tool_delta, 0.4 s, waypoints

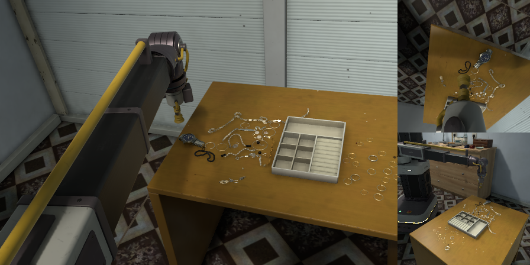R -123 576 799, 0 100 0, -20 0 98, 40. Camera 702, -8 61 79, 99 13 0

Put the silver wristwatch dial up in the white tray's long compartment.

R486572576500500500500
